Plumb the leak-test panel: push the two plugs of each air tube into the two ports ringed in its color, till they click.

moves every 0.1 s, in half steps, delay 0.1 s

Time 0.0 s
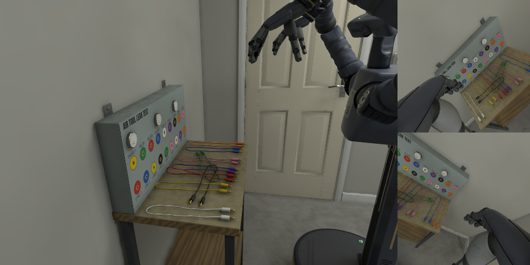C521 R595513521500600500408500540096t515488623i521606624m504606625r487607622l472604602e657485579 L551512425500600500592500460096t515512623i521394624m504394625r487393622l472396602e623508372

hold
R500494500 L500494500
R500482500e500482500 L500482500e500482500
R500470500e500466500 L501470501e500468497
R501468501e500464503 L501468501e500466497
R501478501e499476501 L501478499e499478499
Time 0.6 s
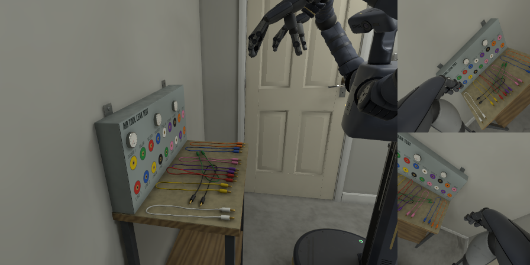C521 R595508521500600500408500540096t515488623i521606624m504606625r487607622l472604602e657480579 L551506425500600500592500460096t515512623i521394624m504394625r487393622l472396602e623502372

L500490500
hold
hold
hold
hold
B500500501
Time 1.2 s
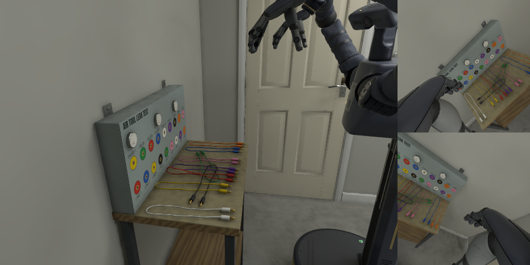C521 R595507521500600500408500540096t515488623i521606624m504606625r487607622l472604602e657478579 L551505425500600500592500460096t515512623i521394624m504394625r487393622l472396602e623501372

B500500507
B500500517
B500500528
R500498497 L501500496 B500500538
R501498496 B500500546
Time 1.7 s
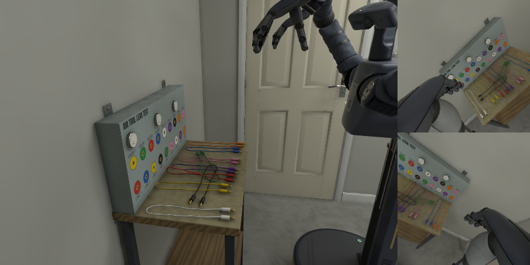C521 R593507516500600500406500535096t515488623i521606624m504606625r487607622l472604602e650478577 L555505417500600500594500466096t515512623i521394624m504394625r487393622l472396602e632501368

B500500554
L501500499 B500500561
R500500500 B500500567
B500500571
B500500575
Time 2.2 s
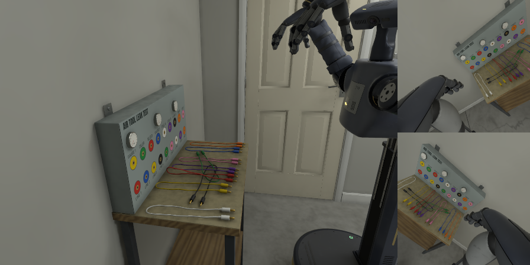C521 R588507495500600500401500513096t515488623i521606624m504606625r487607622l472604602e629478567 L573505391500600500599500487096t515512623i521394624m504394625r487393622l472396602e661502360

R501500499 L501498499 B500500578
B500500580
L503500500 B500500580
B500500578
B500500576
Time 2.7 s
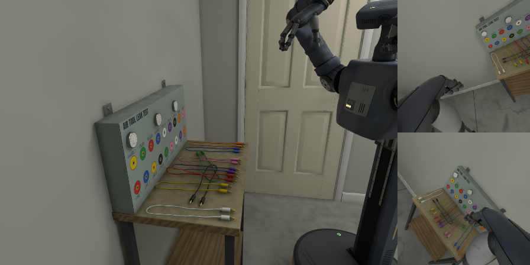C521 R589507467500600500402500483096t515488623i521606624m504606625r487607622l472604602e606478548 L606505363500600500598500517096t515512623i521394624m504394625r487393622l472396602e699502359

B500500572
B500500567
L499498501 B500500560
B500500553
B500500545
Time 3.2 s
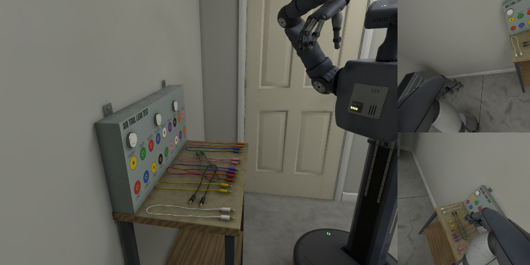C521 R596507444500600500409500458096t515488623i521606624m504606625r487607622l472604602e593478528 L639505348500600500591500542096t515512623i521394624m504394625r487393622l472396602e728502368

R497500503 L497500503 B500500536
B500500527
B500500517
R497500503 L496500501 B501500507
B507500501
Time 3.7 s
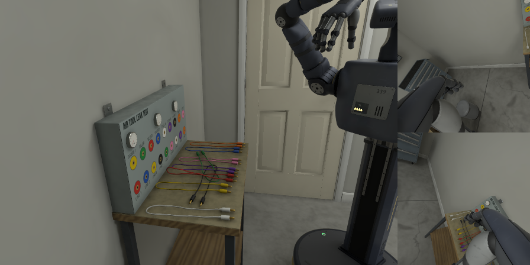C521 R601507435500600500414500449096t515488623i521606624m504606625r487607622l472604602e589478520 L654505344500600500586500551096t515512623i521394624m504394625r487393622l472396602e738502372

R499500501 B519500499
B534500500
B546500500
B554500500
L493502496 B558500500
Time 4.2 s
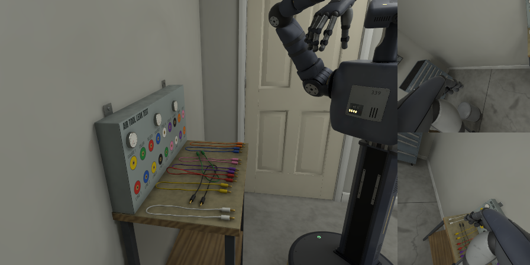C521 R587506427500600500414500449096t515488623i521606624m504606625r487607622l472604602e572478510 L640505336500600500586500552096t515512623i521394624m504394625r487393622l472396602e722501362

B558500500
B553500500
B545500500
B533500501
B518500500
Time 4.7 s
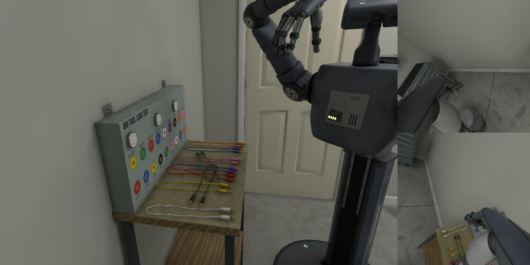C521 R561507412500600500414500448096t515488623i521606624m504606625r487607622l472604602e549478496 L614505321500600500586500552096t515512623i521394624m504394625r487393622l472396602e699501349

B505500499
B500500494
B499500487
B500500478
L489504497 B500500471
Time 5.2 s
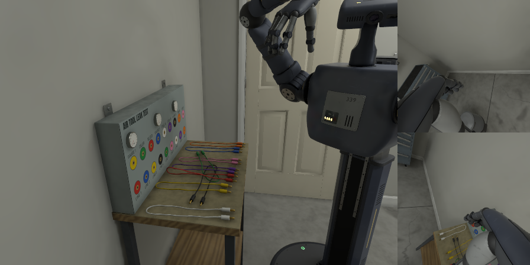C521 R560506413500600500413500451096t515488623i521606624m504606625r487607622l472604602e550478499 L611505321500600500587500549096t515512623i521394624m504394625r487393622l472396602e694501346

R492502500 B500500464
B500500458
L504496504 B500500452
B500500446
L497500500 B500500441
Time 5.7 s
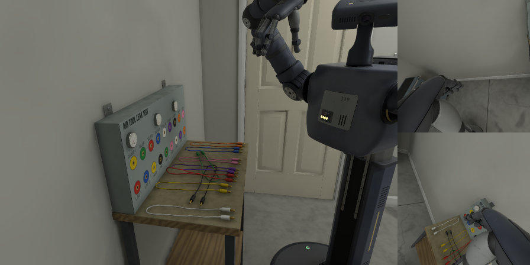C521 R553506426500600500406500465096t515488623i521606624m504606625r487607622l472604602e557478513 L588505327500600500594500535096t515512623i521394624m504394625r487393622l472396602e674501339

B500500436
B500500431
R500500503 B500500427
B500500424
L500500503 B500500422
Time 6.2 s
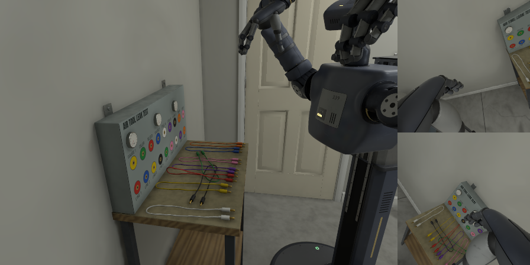C521 R547507450500600500400500490096t515488623i521606624m504606625r487607622l472604602e575479533 L556505345500600500599500510096t515512623i521394624m504394625r487393622l472396602e641501334

B500500419
B500500418
B500500417
L501498501 B500500417
B500500417
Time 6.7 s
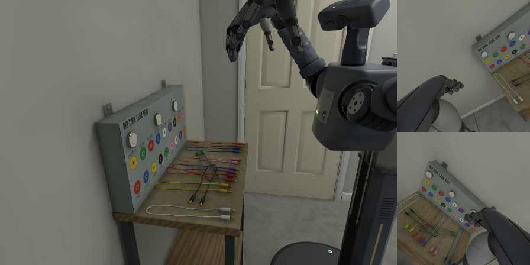C521 R548507479500600500402500521096t515488623i521606624m504606625r487607622l472604602e601479550 L524505376500600500598500479096t515512623i521394624m504394625r487393622l472396602e602501340

B500500418
B500500420
B500500423
B500500427
B500500431
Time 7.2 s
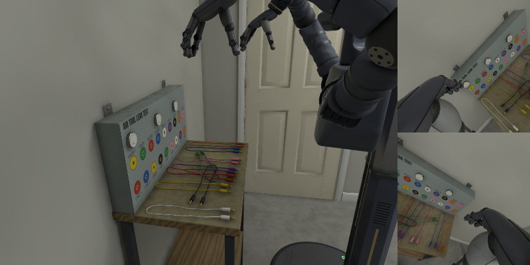C521 R558507505500600500413500549096t515488623i521606624m504606625r487607622l472604602e629479557 L505505415500600500587500451096t515512623i521394624m504394625r487393622l472396602e568501356

B500500435
L501500499 B500500440
B500500445
B500500451
B500500457
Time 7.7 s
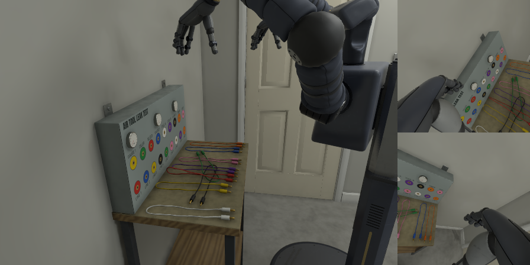C521 R571507523500600500427500568096t515488623i521606624m504606625r487607622l472604602e651479557 L499505447500600500573500432096t515512623i521394624m504394625r487393622l472396602e547501375

L500500497 B500500464
B500500471
B500500478
R500500497 B500500485
R497500497 L500498497 B500500493
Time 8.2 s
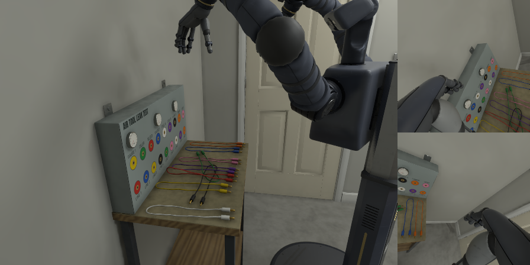C521 R579507530500600500435500576096t515488623i521606624m504606625r487607622l472604602e661479555 L498505463500600500565500424096t515512623i521394624m504394625r487393622l472396602e539501384

hold
L500500497
hold
hold
hold
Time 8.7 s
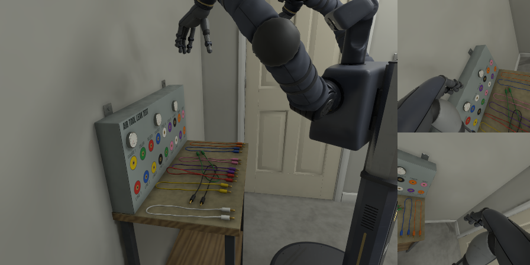C521 R579507531500600500436500577096t515488623i521606624m504606625r487607622l472604602e661478555 L498505464500600500564500423096t515512623i521394624m504394625r487393622l472396602e539501385

hold
Li499500500m500508500r500503501
Li497500500m500530494r500525500l501510505
Li495500500m501553474r501555484l504540505
Li495500500m502552453r502559458l507562484
Lm502531457r502539446l506553457
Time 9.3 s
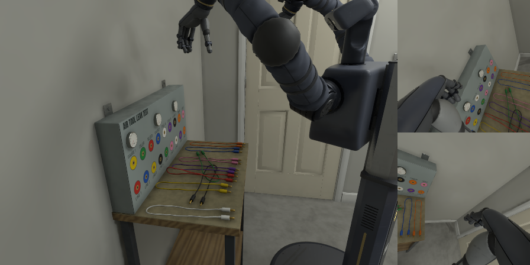C521 R579507531500600500436500577096t515488623i521606624m504606625r487607622l472604602e661478555 L498505464500600500564500423076t515512623i517395624m505446601r488447606l476436607e539501385

Lm501510474r502514464l503526456
Lr501502487l500503472
Lr500500498l500499493
Lr500500496l501499496
hold
